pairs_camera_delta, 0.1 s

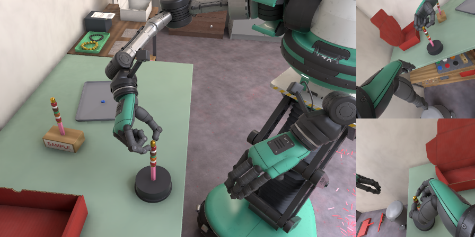R -54 65 644, 66 73 18, -43 57 -70, 10, tips 17 29 106, 17 65 108, 6 43 74, -10 40 66, -22 39 59. L 165 131 592, -6 77 64, 97 -10 21, 96, tips 15 12 123, 21 -106 124, 4 -106 125, -13 -107 122, -28 -104 102. Camera 617, 5 -77 -64

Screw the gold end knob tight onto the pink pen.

R: position x=+3 y=-1 z=-3 rotation rx=-7.8 ry=+7.2 rz=-13.5 grip=-1 thumb thumb_x=+0 thumb_y=+0 thumb_z=+0 index index_x=+0 index_y=+0 index_z=+0 middle middle_x=+0 middle_y=+0 middle_z=+0 ring ring_x=+0 ring_y=+0 ring_z=-1 little little_x=+0 little_y=+0 little_z=+0 | L: position x=+0 y=+0 z=+0
